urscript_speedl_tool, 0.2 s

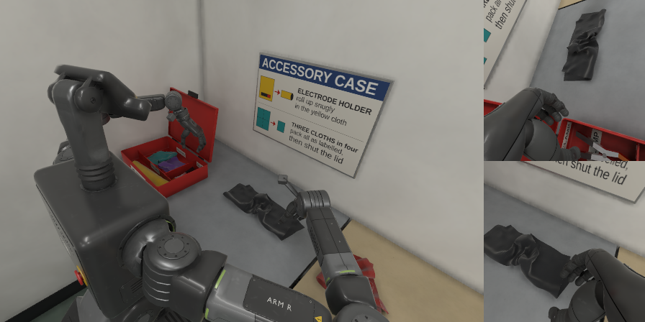R 182 597 569, -39 91 17, 59 10 80, 48, tips 15 16 125, 21 79 125, 4 80 125, -13 80 122, -27 82 109. L -202 551 924, -21 98 1, -98 -21 1, 49, tips 15 -15 124, 21 -79 125, 4 -79 125, -13 -80 122, -28 -82 110. Base. Camera 1559, 3 55 83, 100 -5 0

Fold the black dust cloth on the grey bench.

speedl(in_tool([-0.022, 0.019, 0.013, 0.00, -0.11, 0.01]), a=5) # right
rq_move(132) # right
set_thumb([0.000, 0.003, -0.006]) # right
set_index([0.000, 0.000, 0.000]) # right
set_middle([0.000, 0.000, 0.000]) # right
set_ring([0.000, 0.000, 0.000]) # right
set_little([0.000, 0.000, 0.000]) # right
speedl(in_tool([0.068, -0.086, 0.008, 0.21, 0.18, -0.52]), a=5) # left
rq_move(124) # left
set_thumb([0.000, 0.000, 0.000]) # left
set_index([0.000, 0.000, 0.000]) # left
set_middle([0.000, 0.000, 0.000]) # left
set_ring([0.000, 0.000, 0.000]) # left
set_little([0.000, 0.000, 0.000]) # left
set_base([0.000, 0.000, 0.00])
